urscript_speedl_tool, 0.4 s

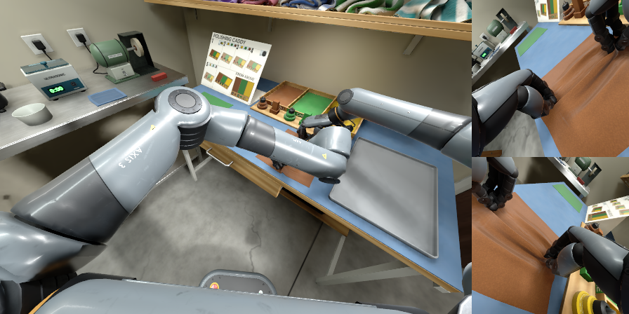R 300 461 504, -1 100 0, -85 -1 53, 0, tips 14 44 121, 24 53 125, 6 57 124, -13 49 121. L 183 463 374, 0 100 1, 66 1 -75, 0, tips 16 -50 119, 24 -55 123, 6 -54 123, -13 -54 121. Base. Head 5 49. Camera 1298, 0 75 66, 100 0 0

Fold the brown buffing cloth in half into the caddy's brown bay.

speedl(in_tool([0.000, 0.000, 0.000, 0.00, 0.00, 0.00]), a=5) # right
rq_move(255) # right
set_thumb([0.000, 0.000, 0.000]) # right
set_index([0.000, 0.000, 0.000]) # right
set_middle([0.000, 0.000, 0.000]) # right
set_ring([0.000, 0.000, 0.000]) # right
speedl(in_tool([0.001, -0.001, -0.019, 0.00, 0.00, 0.00]), a=5) # left
rq_move(255) # left
set_thumb([0.001, -0.004, -0.003]) # left
set_index([0.000, 0.003, -0.001]) # left
set_middle([0.000, 0.002, 0.000]) # left
set_ring([0.000, 0.003, 0.000]) # left
set_base([0.000, 0.000, 0.000])
set_head([0.00, 0.00])
